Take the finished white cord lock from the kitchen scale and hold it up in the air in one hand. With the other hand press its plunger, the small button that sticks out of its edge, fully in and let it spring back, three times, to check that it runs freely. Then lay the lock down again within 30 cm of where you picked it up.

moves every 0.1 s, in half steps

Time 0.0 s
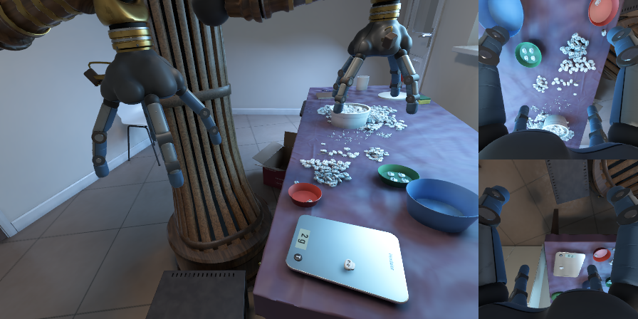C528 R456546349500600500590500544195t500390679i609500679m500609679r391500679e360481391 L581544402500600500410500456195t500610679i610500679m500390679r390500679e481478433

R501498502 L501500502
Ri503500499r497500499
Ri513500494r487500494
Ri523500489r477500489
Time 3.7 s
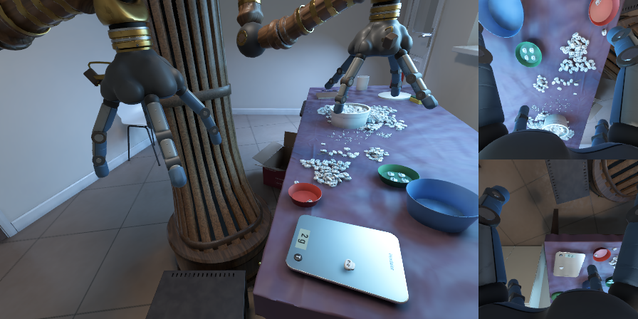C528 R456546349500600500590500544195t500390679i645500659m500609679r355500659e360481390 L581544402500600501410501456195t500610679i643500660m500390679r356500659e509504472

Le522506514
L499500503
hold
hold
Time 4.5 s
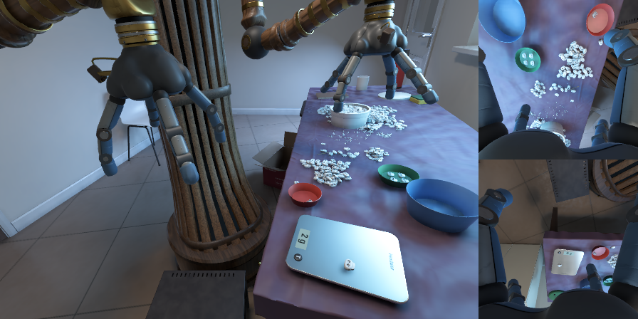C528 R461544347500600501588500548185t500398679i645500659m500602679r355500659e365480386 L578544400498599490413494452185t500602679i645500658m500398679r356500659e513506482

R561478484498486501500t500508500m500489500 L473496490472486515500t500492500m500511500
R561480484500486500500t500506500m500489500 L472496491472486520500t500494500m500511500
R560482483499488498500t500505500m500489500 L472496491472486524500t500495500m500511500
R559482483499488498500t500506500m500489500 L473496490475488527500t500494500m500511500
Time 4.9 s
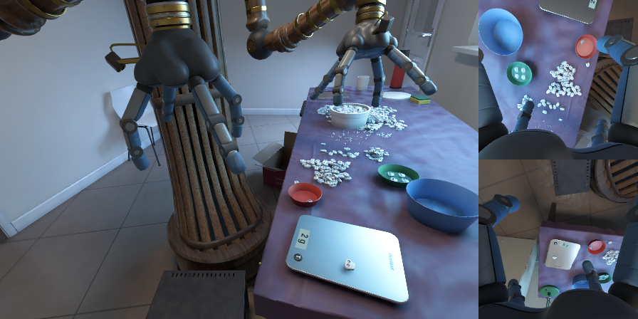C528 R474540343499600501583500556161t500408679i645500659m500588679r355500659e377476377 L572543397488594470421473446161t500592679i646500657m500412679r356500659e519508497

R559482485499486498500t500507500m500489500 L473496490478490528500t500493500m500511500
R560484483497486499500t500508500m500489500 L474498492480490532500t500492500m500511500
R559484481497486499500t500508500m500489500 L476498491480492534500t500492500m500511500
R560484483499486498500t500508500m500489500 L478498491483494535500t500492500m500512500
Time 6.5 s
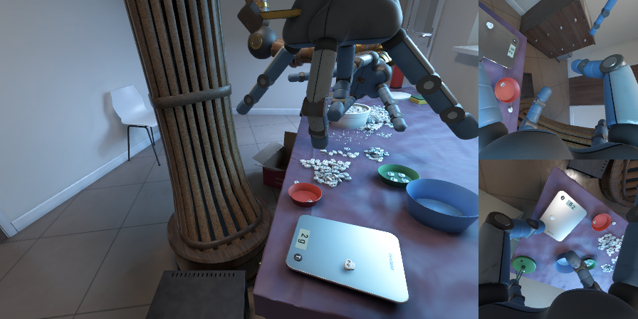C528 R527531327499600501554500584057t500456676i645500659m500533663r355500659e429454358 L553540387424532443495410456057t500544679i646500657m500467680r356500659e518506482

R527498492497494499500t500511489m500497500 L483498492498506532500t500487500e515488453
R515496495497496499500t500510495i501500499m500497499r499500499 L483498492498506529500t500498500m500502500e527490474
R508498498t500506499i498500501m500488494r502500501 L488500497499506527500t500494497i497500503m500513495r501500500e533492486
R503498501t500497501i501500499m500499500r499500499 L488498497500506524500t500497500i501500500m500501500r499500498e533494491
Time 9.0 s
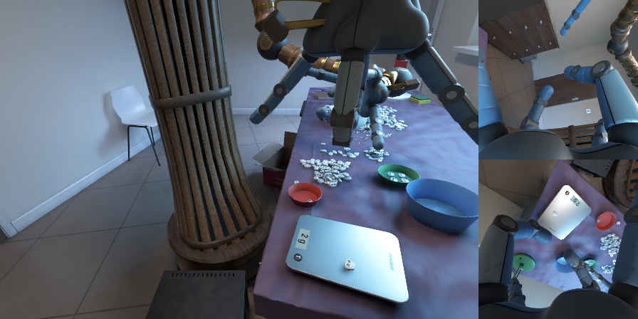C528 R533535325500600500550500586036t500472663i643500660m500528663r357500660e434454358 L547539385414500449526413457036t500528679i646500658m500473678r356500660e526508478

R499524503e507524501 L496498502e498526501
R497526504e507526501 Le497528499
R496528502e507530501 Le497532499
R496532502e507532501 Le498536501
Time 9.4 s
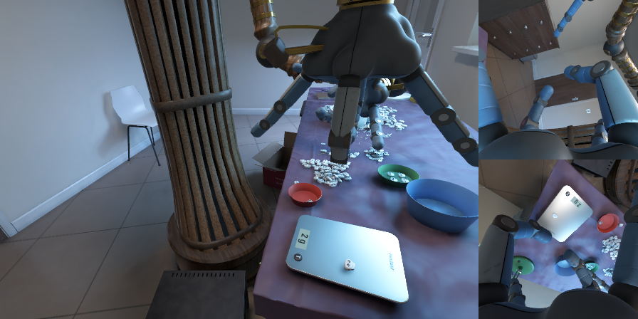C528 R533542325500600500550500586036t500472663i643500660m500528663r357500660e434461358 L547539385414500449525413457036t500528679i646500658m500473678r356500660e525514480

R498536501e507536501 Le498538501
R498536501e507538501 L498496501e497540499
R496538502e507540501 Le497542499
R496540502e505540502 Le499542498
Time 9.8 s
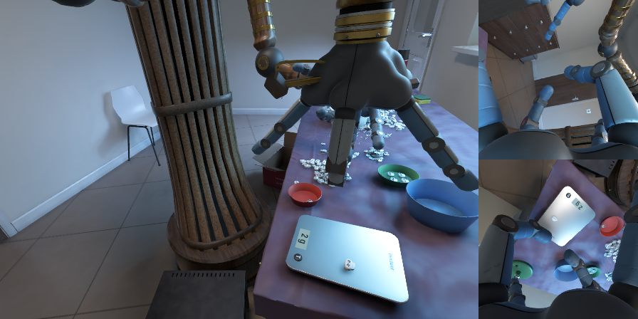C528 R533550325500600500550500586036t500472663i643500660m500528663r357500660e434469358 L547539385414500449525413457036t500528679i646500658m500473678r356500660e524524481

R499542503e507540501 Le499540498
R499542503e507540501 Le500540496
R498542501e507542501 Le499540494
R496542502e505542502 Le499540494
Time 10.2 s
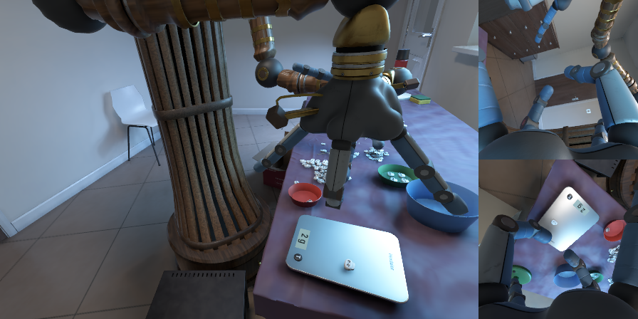C528 R533560325500600500550500586036t500472663i643500660m500528663r357500660e434479358 L547539385414500449525413457036t500528679i646500658m500473678r356500660e523533482

R496544502e505542502 Le501540493
R498542501e507542501 Le501540493
R498542501e507542501 Le500540491
R498540501e505540502 Le500540491
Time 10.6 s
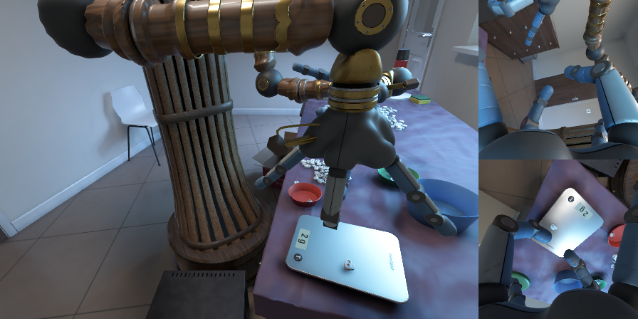C528 R533569325500600500550500586036t500472663i643500660m500528663r357500660e434488358 L547539385414500449525413457036t500528679i646500658m500473678r356500660e523542482

R496538502e504540500 Le502540490
R497536504e504540500 Le501540488
R499534503e504538500 L496500502e501540488
R498530501e506536499 Le503536488
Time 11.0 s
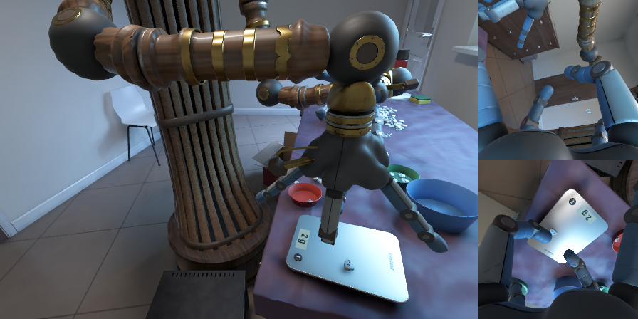C528 R533578325500600500550500586036t500472663i643500660m500528663r357500660e434497358 L547539385414500449526413457036t500528679i646500658m500473678r356500660e523551481

R498526501e506530499 Le503530488
R498524501e504526500 Le503524488
R498522501e505522502 Le503520488
R498520501e505518502 Le502516490
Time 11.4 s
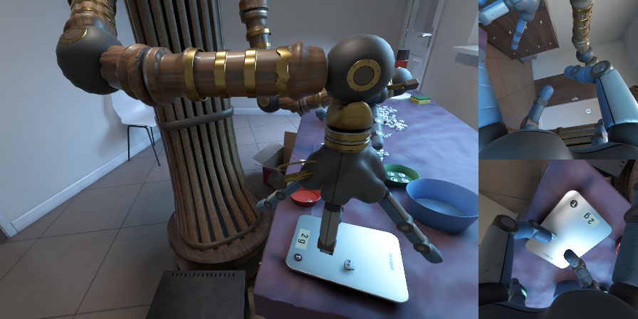C528 R533584325500600500550500586036t500472663i643500660m500528663r357500660e434503358 L547539385414499449526413458036t500528679i646500658m500473678r356500660e523557480

R499516503e507514501 L498500501e502514490
R497510504e505512502 Le502510490
R496506502e505508502
hold
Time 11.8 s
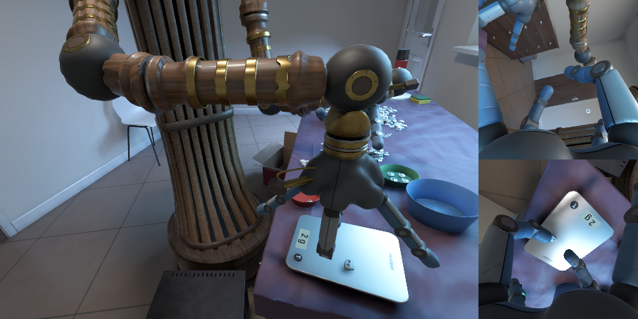C528 R533586325500600500550500586036t500472663i643500660m500528663r357500660e434506358 L547539385414499449526413458036t500528679i646500658m500473678r356500660e524560479

hold
R512508501
R524518500
R533528500500498500500
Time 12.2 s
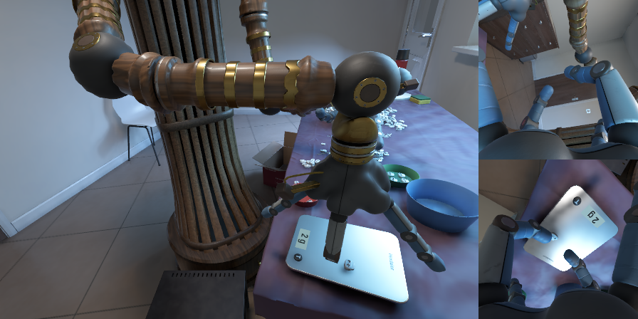C528 R536589325500600500550500587036t500472663i643500660m500528663r357500660e437506359 L547539385414499449526413458036t500528679i646500658m500473678r356500660e524560479

R536536501
R534542502
R528544502499500498500
R514538502
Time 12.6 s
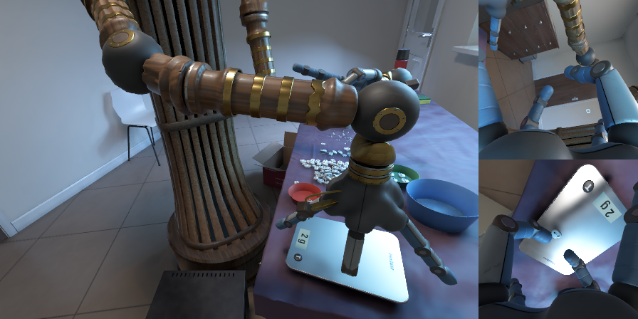C528 R543598325499600501549500587036t500472663i643500660m500528663r357500660e448506364 L547539385414499449526413458036t500528679i646500658m500473678r356500660e524560479

R505528502
hold
R496502502
hold
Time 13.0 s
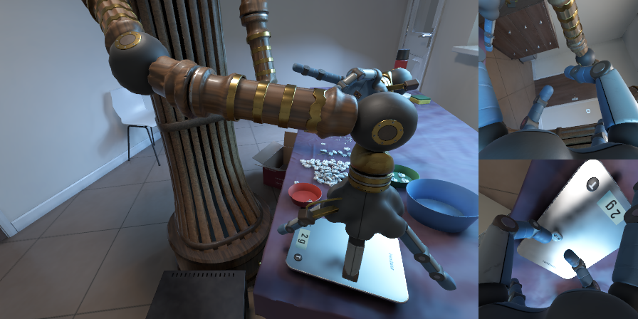C528 R544601325500600500550500587036t500472663i643500660m500528663r357500660e450507365 L547539385414499449526413458036t500528679i646500658m500473678r356500660e524560479

hold
hold
R498502501
R496508502
R496510502500502500500
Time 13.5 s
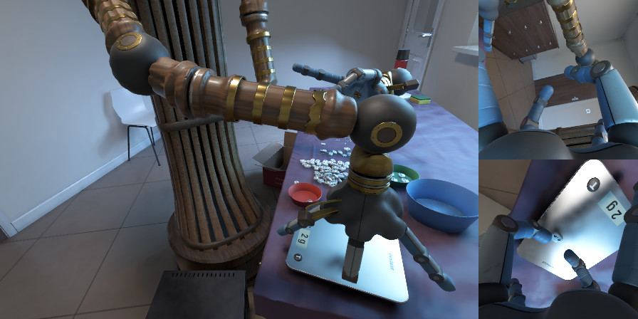C528 R544602325500600500550500587036t500472663i643500660m500528663r357500660e450507366 L547539385414499449526413458036t500528679i646500658m500473678r356500660e524560479

R496510502
R496508502
R496508502499502498500
R496508500
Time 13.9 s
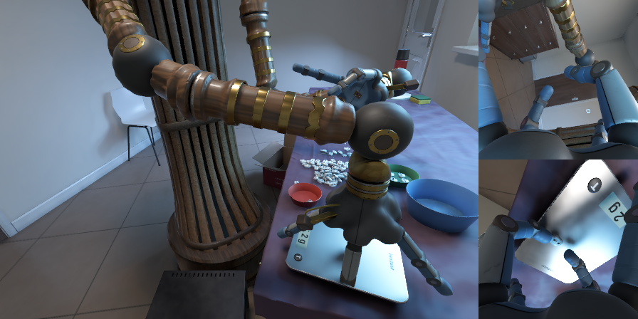C528 R544604325500600500550500586036t500472663i643500660m500528663r357500660e451508366 L547539385414499449526413458036t500528679i646500658m500473678r356500660e524560479

R496510500
R496510502
R497510504
R498510501
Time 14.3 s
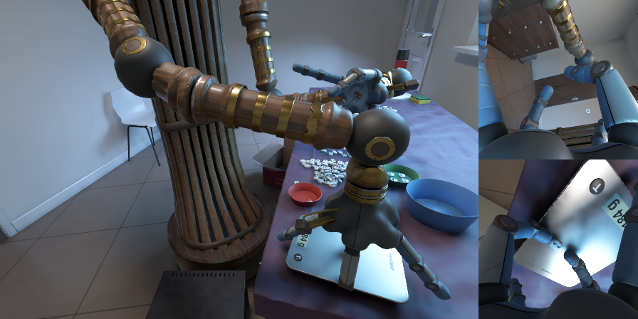C528 R543607325500600500551500586036t500472663i643500660m500528663r357500660e451509367 L547539385414499449526413458036t500528679i646500658m500473678r356500660e524560479

R496498502
R496496502
hold
hold
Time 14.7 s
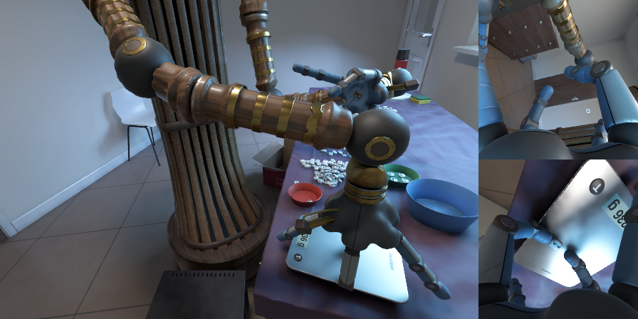C528 R543607325500600500551500586036t500472663i643500660m500528663r357500660e451509367 L547539384414499449526413458036t500528679i646500658m500473678r356500660e524560479

hold
hold
R494494501500504500500m500501500
R491490500500506500500
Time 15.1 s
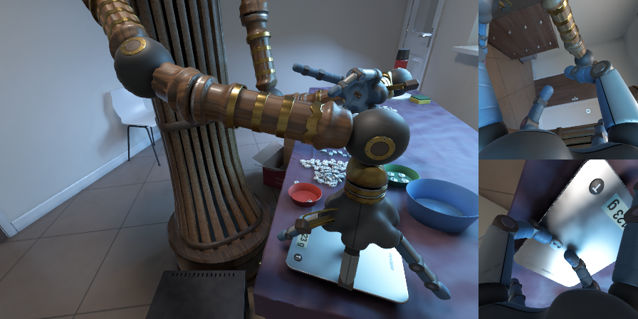C528 R543607325500600500551500586036t500472663i643500660m500528663r357500660e451509367 L547539385414499449526413458036t500528679i646500658m500473678r356500660e524560479

hold
hold
hold
R496498502t500505500i503500498m500495500r497500497
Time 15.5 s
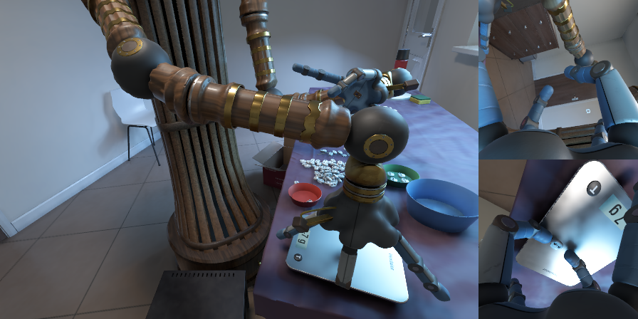C528 R543606325500600500553500585037t500472663i643500660m500529663r357500660e450509367 L547539385414499449526413458036t500528679i646500658m500473678r356500660e524560479

hold
Rt500505500m500495500
Rt500505500m500495500r497500497
Rt500505500m500495500
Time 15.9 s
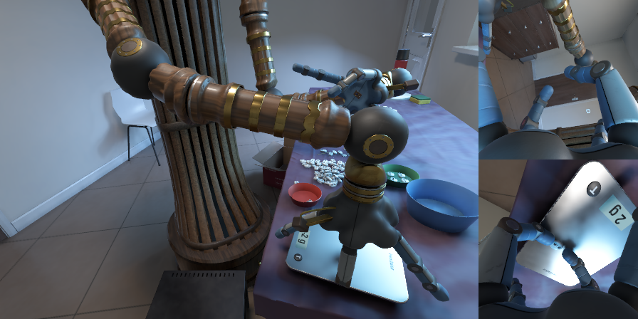C528 R542606325500600500553500585027t500477663i645500658m500524663r357500661e450509367 L547539385414499449526413458036t500528679i646500658m500473678r356500660e524560479

Rt500505500m500495500
Rt500505500m500495500
Rt500502500m500495500
Rt500501498i499500501m500497497r497500497
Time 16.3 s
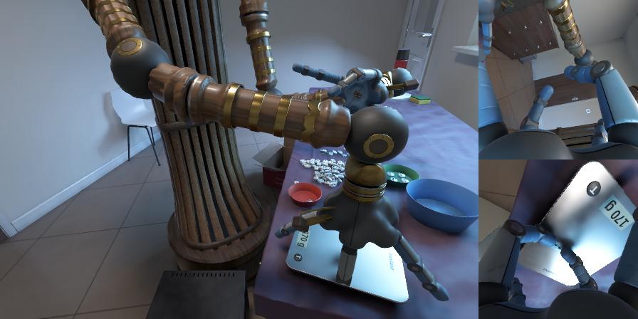C528 R542605325500600500553500585018t500482664i646500658m500520664r358500661e450509366 L547539385414499449526413458036t500528679i646500658m500473678r356500660e524560479

Rt500503496i493500506m500494494r501500500
R496500502t500504496m500494494r505500504
Rt500505497i492500506m500494496r507500505
Ri492500506r505500504
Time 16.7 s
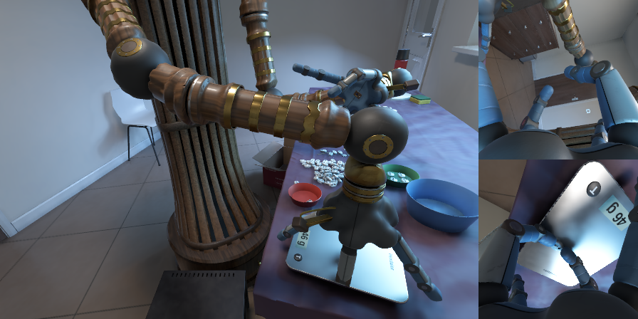C528 R542606325500600500553500585018t500482663i639500663m500519663r366500668e449509366 L547539385414499449526413458036t500528679i646500658m500473678r356500660e524560479

R496494502i492500506r503500502 L496500497
R498492501i492500505r501500500 L497504493
R498486501i492500505m500493496 L497506488
R497480504i492500505r504500502 L496510486
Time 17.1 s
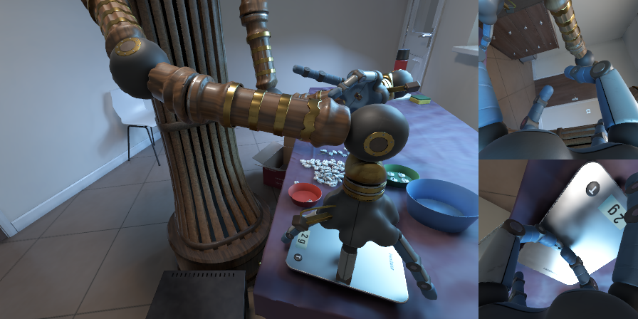C528 R542604325500600500553500585018t500482663i629500670m500520663r371500671e449509366 L547540383414499449526413458036t500528679i646500658m500473678r356500660e524560478

R496468502i492500505r507500504 L493514481
R495460503500500496500i491500505r508500504 L492516475
R491458504503498483500 L492516473
R490462507506494471500r505500502 L492516473
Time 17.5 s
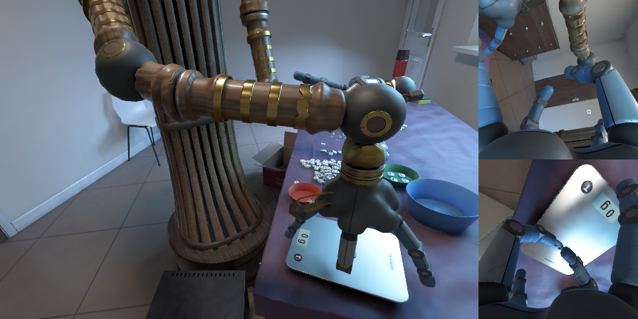C528 R542597325506600500553497585018t500482663i619500676m500520663r379500675e441510363 L547544378414499449526413458036t500528679i646500658m500473678r356500660e524559475

R486462507505494464500i497500501r505500502 L490516474
R485462510505494464500e410536501 L490516474
R485464511505494464500e414538510 L488516475
R484464514505494464500e420542518 L488514475
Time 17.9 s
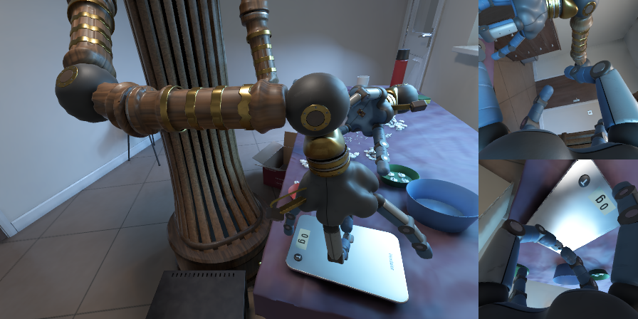C528 R540589327531595505546481587018t500482663i616500677m500520663r383500676e421518363 L545548372414499449526413458036t500528679i646500658m500473678r356500660e524558472

R483464515503494463500 L487514473
R481464516503494463500 L485514474
R480464518504494463500 L484514475
R479464521503494463500 L484512475502498499500
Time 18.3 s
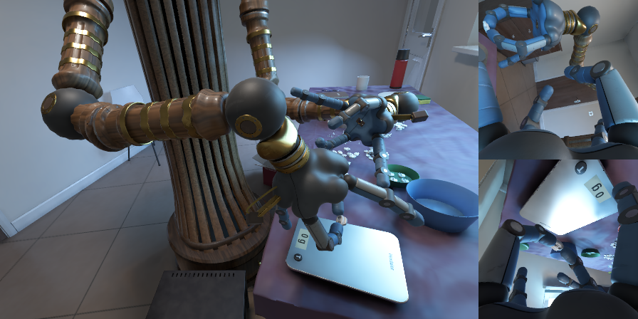C528 R537580330555583509534468588018t500482663i616500677m500520663r384500676e404529370 L542552365414499449526413458036t500528679i646500658m500473678r356500660e524557470

R477464522503494463500 L482510475
R476466525503494463500 L481510478
R476466525503496463500 L480508476
R475466527501496464500 L478508477
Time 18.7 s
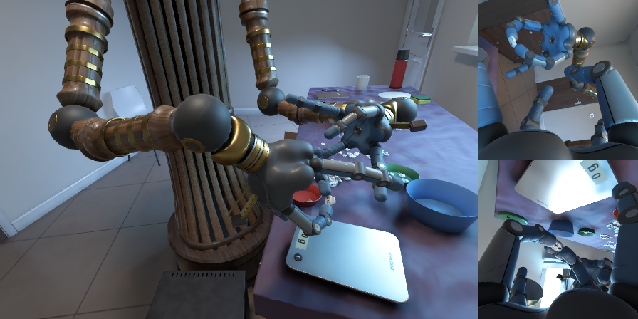C528 R533572335575565512521459589018t500482663i616500677m500520663r384500676e393541384 L538554360414500449526413457036t500528679i646500658m500473678r356500660e523557468

R472466529501496464500 L476506478
R472466531501496464500e479540572 L476504478
R472466533501496464500 L475504479
R470466534501496464500 L474504482
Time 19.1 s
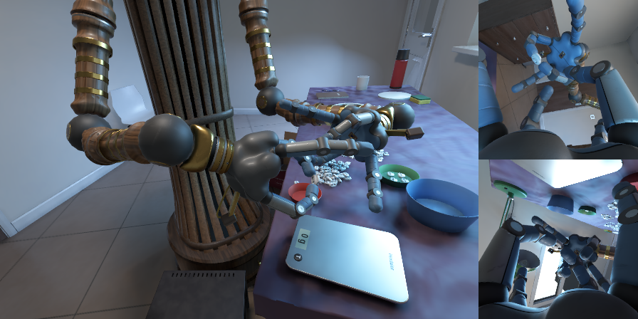C528 R528565340588545514509455589018t500482663i616500677m500520663r384500676e388550401 L533555355414500449526413457036t500528679i646500658m500473678r356500660e522556467

R472470531501496469500 L476502487
R479476525501496473500 L480500490
R485484520500498482500 L482500491
R490488516501498488500 L485500492
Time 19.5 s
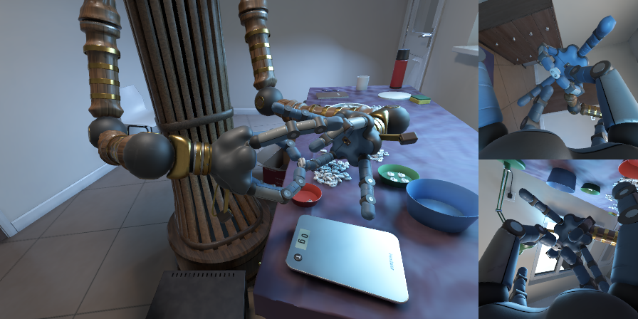C528 R522558346596524515497455589018t500482663i616500677m500520663r384500676e390557416 L528556351414500449526413457036t500528679i646500658m500473678r356500660e521556466

R494494510501498493500 L491498495
L495498498
hold
hold
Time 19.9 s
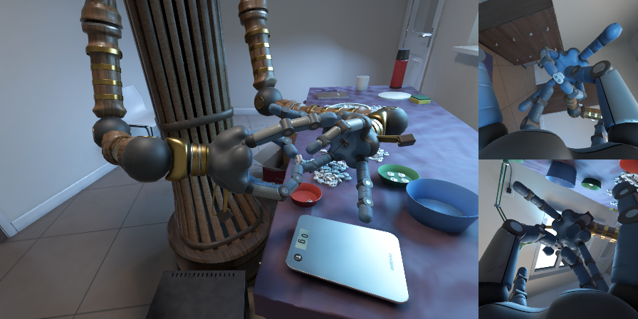C528 R521557347597521516495454589018t500482663i616500677m500520663r384500676e391558418 L527556350414500449526413457036t500528679i646500658m500473678r356500660e520556466

L499498503
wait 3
R502498504
L502498504
hold
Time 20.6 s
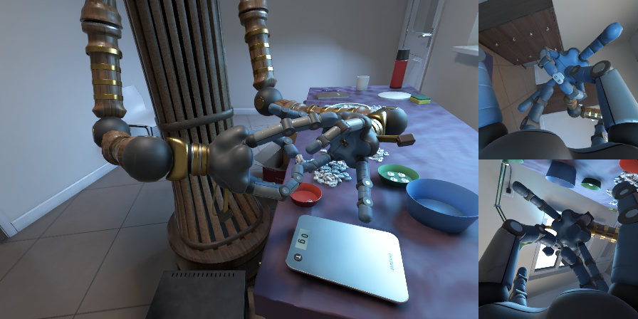C528 R522557347596521516495454589018t500482663i616500677m500520663r384500676e391558418 L527556350414500449526413457036t500528679i646500658m500473678r356500660e520557467

hold
hold
Rt500506495i501500499m500490493r499500500 L495498498505502502500
Rt500508494i501500500m500487491 L488498494512502506500t500498500m500502500r498500498
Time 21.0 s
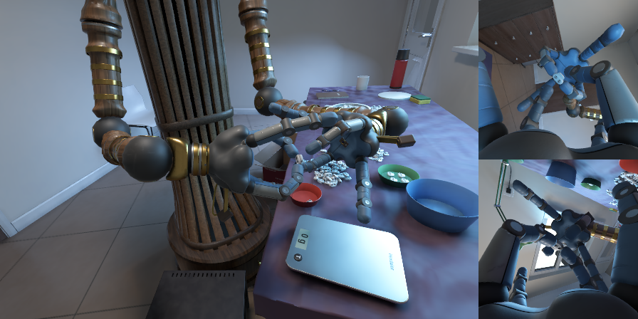C528 R522557347596521516495454589018t500482663i616500677m500520663r383500676e391558418 L526556350414500449526414456036t500528679i646500658m500473678r356500660e520556466

Ri500500501r501500500 L486498493512500507500t500496500m500504500
Ri499500501 L486498493512500506500t500496500
L489498496509500505500t500498499m500503499
Ri500500499 L493498499505500502500t500495497i496500504m500508496r499500499
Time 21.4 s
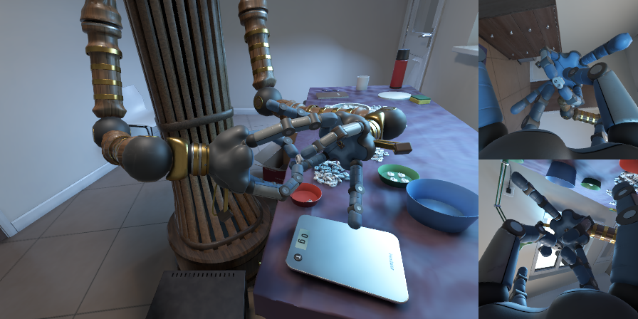C528 R522557347596521516495454589018t500482663i616500677m500520663r384500677e391558418 L524556348414500450530420448028t500524678i646500658m500476678r358500661e520556466

Ri500500499 L498498501503500501500t500499500i499500500m500501500r497500497
Lt500496499i497500503m500506498r498500498
Lt500493497i494500505m500510495r502500501
Lt500491496i492500506m500513493r506500504
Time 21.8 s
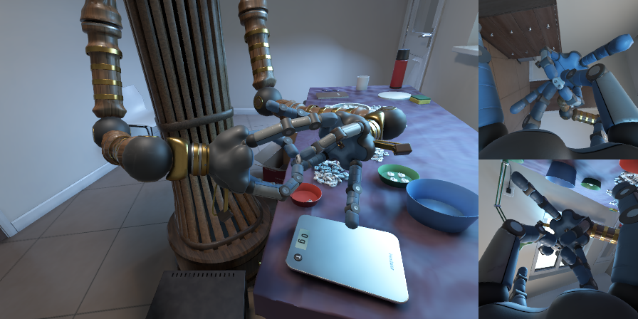C528 R522557347596521516495454589018t500482663i616500676m499520663r384500677e391558418 L523556348414501450530421447016t500519676i641500662m500483675r362500665e520556465

Lt500504502i503500497m500494503r495500496
L498498501t500506504i506500495m500491505r493500494
L496498502t500504502i511500491m500495503r488500490
Lt500496498i504500496m500507497r495500496
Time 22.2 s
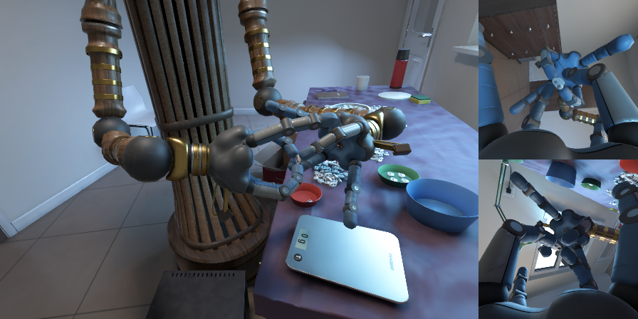C528 R522557347596521516495454589018t500482663i616500676m499520663r384500677e391558418 L523556348414501450530421447026t500523679i643500660m500477679r359500662e520556466

Lt500489495i498500502m500516492r501500500
Lt500497501i503500498m500503501r496500496
Lt500503501m500497501
Lt500499499i501500499m500504498r499500499
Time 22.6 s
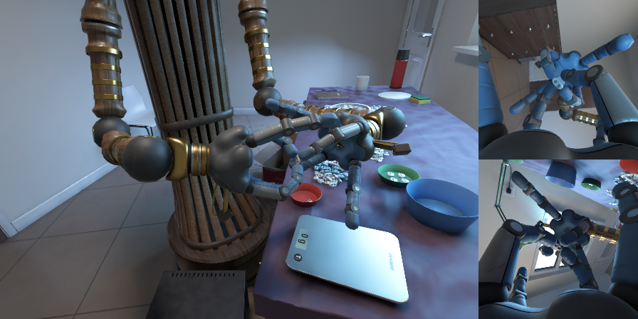C528 R522557347596521516495454589018t500482663i616500676m500520663r384500677e391558418 L523556348414501450530421447019t500520678i645500659m500482678r356500659e520556466

Lt500493495i495500504m500512492r507500506
Lt500489495i491500507m500516492
Li491500507r508500506
Li494500504r508500506
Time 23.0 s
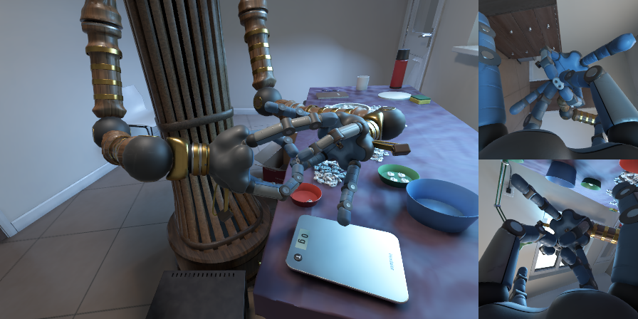C528 R522557347596521516495454589018t500482663i616500676m499520663r384500677e391558418 L523556348414501450530421447011t500516676i631500669m500485676r364500666e520556466

Li498500502r508500505
L499498503r508500505
Li501500499r508500505
Lr508500505
